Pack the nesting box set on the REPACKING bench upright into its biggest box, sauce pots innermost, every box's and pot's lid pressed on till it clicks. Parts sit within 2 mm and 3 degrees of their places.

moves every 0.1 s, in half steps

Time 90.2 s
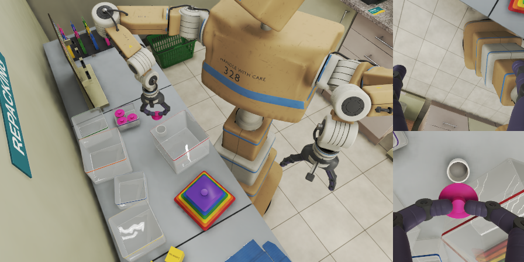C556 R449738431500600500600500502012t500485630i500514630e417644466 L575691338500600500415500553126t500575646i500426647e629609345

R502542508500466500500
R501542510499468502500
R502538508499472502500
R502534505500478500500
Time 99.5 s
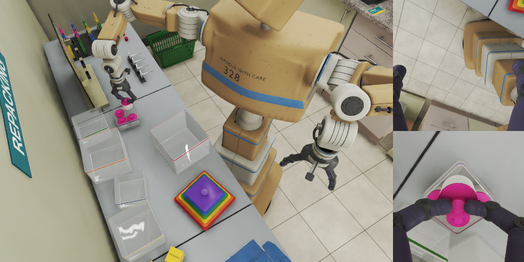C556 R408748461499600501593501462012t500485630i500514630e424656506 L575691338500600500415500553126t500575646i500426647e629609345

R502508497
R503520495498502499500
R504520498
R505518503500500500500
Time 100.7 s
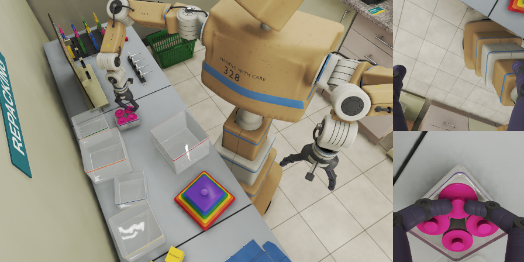C556 R408763460500600500592500461012t500485630i500513630e422658500 L575691338500600500415500553126t500575646i500426647e629609345

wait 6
Ri500487492
hold
hold
hold
hold
Rt500504498i500493496
Rt500501500i500499500
Rt500498500i500502500
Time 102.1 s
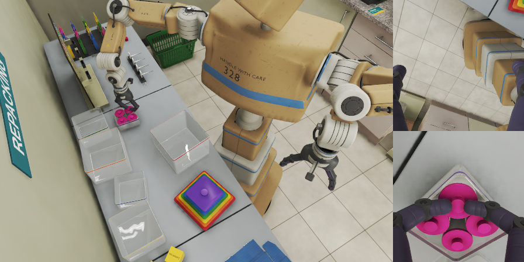C556 R409763460500600500592500461013t500484630i500514631e422658500 L575691338500600500415500553126t500575646i500426647e629609345

Rt500496500i500503500
hold
Rt500499500i500502500
Ri500502500
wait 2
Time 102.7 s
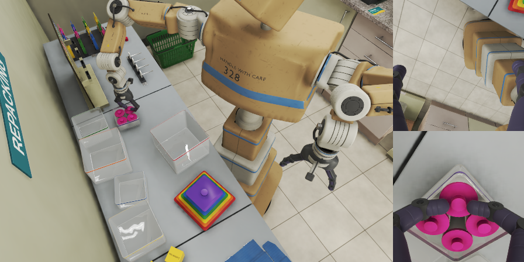C556 R409763460500600500592500461019t500482630i500517630e422658500 L575691338500600500415500553126t500575646i500426647e629609345

hold
R503480499
R507464495
R523454476497496501500
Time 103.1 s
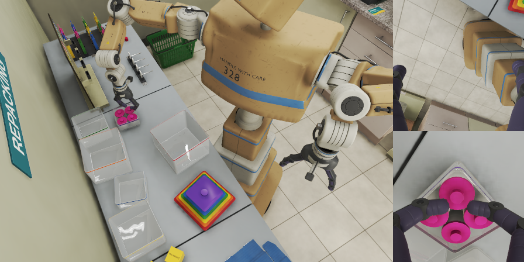C556 R410758459500600500592500462019t500482630i500517630e422657502 L575691338500600500415500553126t500575646i500426647e629609345

R542448455496492502500
R554448437496488502500
R562450427495488502500
R562452427493488501500
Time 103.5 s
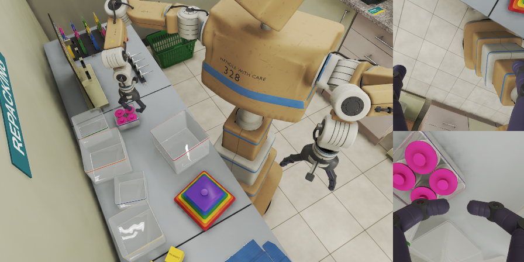C556 R421747445498600496595501470019t500482630i500517630e420656497 L575691338500600500415500553126t500575646i500426647e629609345

R563450425493486501500e480480438
R565454426493486501500e482474426 Le497498498
R567456423493486501500
R566460425493488501500
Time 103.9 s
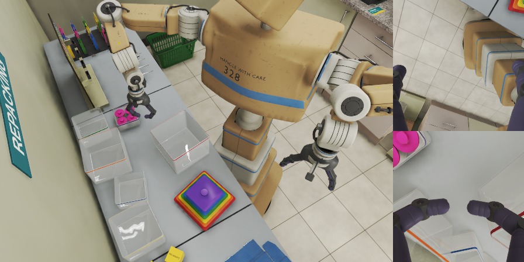C556 R435738428497599490598501480019t500482630i500517630e417651482 L575691338500600500415500553126t500575646i500426647e628609345

R566464425493488501500
R567470423493486501500
R569474419493484501500e514474398
R569478419492486498500
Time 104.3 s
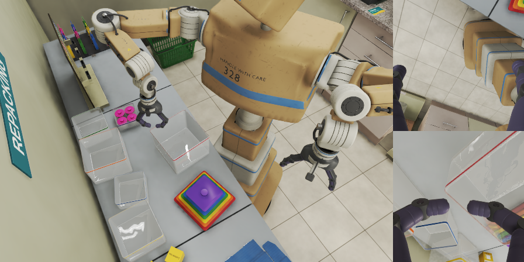C556 R449732410498599485600501491019t500482630i500517630e418646461 L575691338500600500415500553126t500575646i500426647e629609345

R569480419491486500500
R568486421491486500500
R569492419491486500500
R569498419491486500500
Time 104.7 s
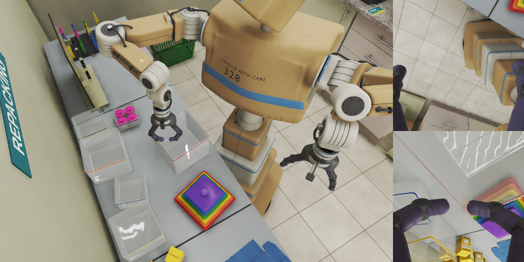C556 R464730392500598479600501501019t500482630i500517630e425644440 L576691338500600500415500553126t500575646i500426647e629610345

R568502421491486500500
R568506421491486500500e550508427
R566510420491486500500e555510432
R566516420492484498500e555518439
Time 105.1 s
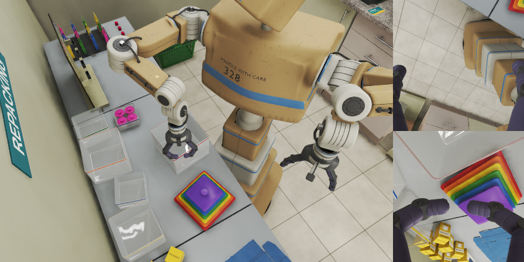C556 R479732373503597474599500512019t500482630i500517630e437645424 L576691338500600500415500553126t500575646i500426647e629609345

R566520420490484497500e557524445
R566520420489486499500
R560522426491488500500
R555532432492488498500
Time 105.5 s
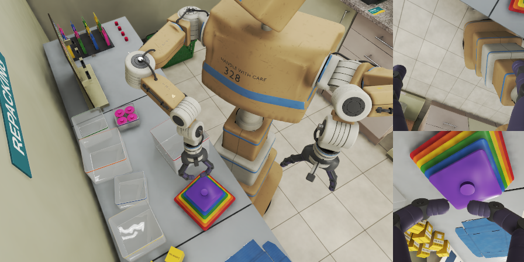C556 R494738355507595470598500522019t500482630i500517630e451650412 L576691338500600500415500553126t500575646i500426647e629609345

R543540444492490498500
R525542468494494499500
R508536491
R497518501
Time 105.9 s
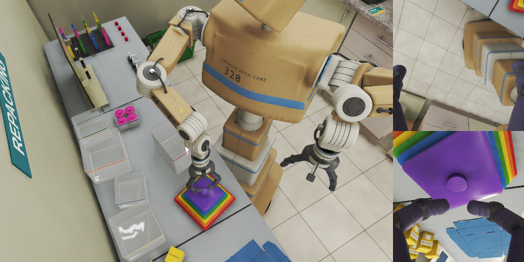C556 R499746349509594468597500526019t500482630i500517630e458658407 L576691338500600500415500553126t500575646i500426647e629609345

R496504502
hold
hold
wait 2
R497498505
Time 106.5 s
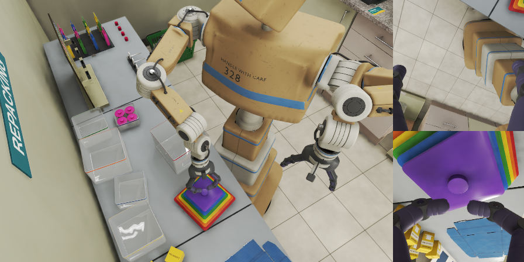C556 R499746349509594467597500526019t500482630i500517630e458658407 L576691338500600500415500553126t500575646i500426647e629609345

R496498507
hold
hold
hold
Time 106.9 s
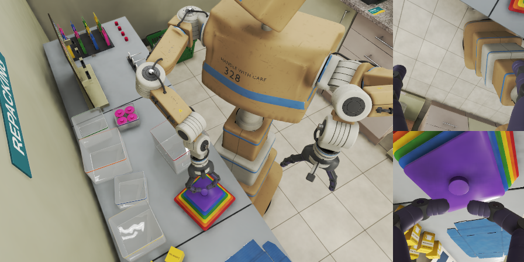C556 R499747349509594467597500526019t500482630i500517630e458658408 L576691338500600500415500553126t500575646i500426647e629609345

R499508502t500491500i500510500
R499518502
R501526503
R501526503
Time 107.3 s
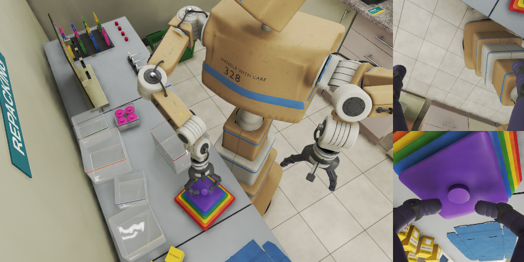C556 R499751349509594467597500526037t500473630i500526630e458661408 L576691338500600500415500553126t500575646i500426647e629609345

R501522503
R499514502
R498508503
hold
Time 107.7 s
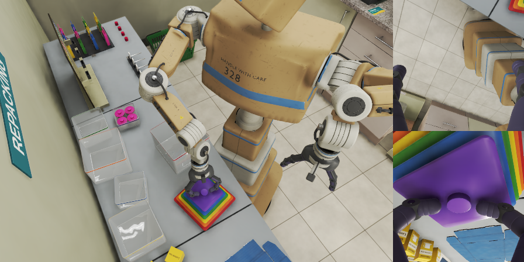C556 R499754349509594467597500526038t500473630i500527630e459664408 L576691338500600500415500553126t500575646i500426647e629609345

R500500504500498500500
hold
Ri500500501
Rt500507501i500496501
Rt500506500
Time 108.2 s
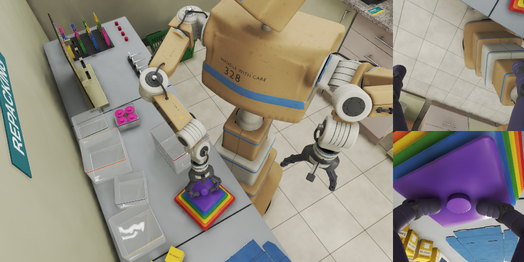C556 R499755349509594467596500526036t500474630i500527630e459664408 L576691338500600500415500553126t500575646i500426647e629609345

Ri500495500
Ri500495500
Rt500496500i500495500
Rt500496500i500495500
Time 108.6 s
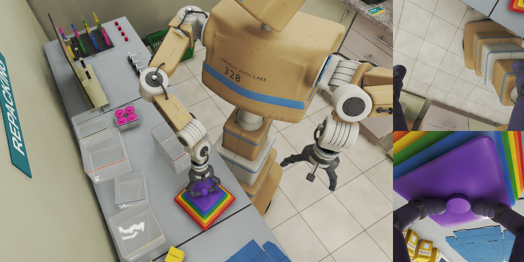C556 R499755349509594467596500526027t500478630i500522630e459664408 L576691338500600500415500553126t500575646i500426647e629609345

Ri500496500
Ri500496501
Ri500496501
Ri500496501
